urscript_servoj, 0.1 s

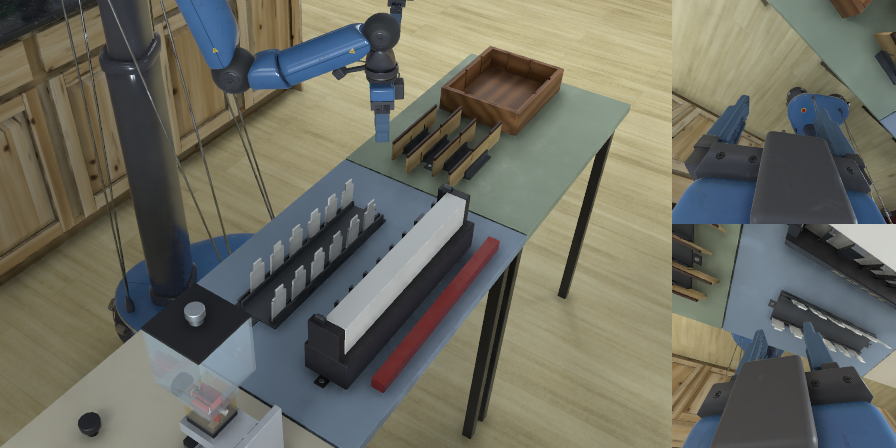R joints -1 11 104 -2 -113 -6, 499 -214 259, 5 -3 -100, 10 -99 3, 53. L joints 23 17 86 0 -103 -23, 501 395 202, 0 0 -100, 0 -100 0, 94. Torso joints 845. Base. Camera 553 -1627 1202, -8 75 -65, 99 11 0
servoj([-0.0180, 0.1931, 1.8184, -0.0294, -1.9650, -0.0985]) # right
rq_move(111) # right
servoj([0.4038, 0.2912, 1.4987, 0.0003, -1.7906, -0.4038]) # left
rq_move(0) # left
set_torso([0.845])
set_base([0.000, 0.000, 0.0000])

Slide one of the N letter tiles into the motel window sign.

servoj([0.0464, 0.0553, 1.9405, -0.0459, -1.9245, -0.2386]) # right
rq_move(169) # right
servoj([0.4037, 0.2928, 1.4950, 0.0000, -1.7888, -0.4038]) # left
set_base([0.000, 0.000, 0.0004])
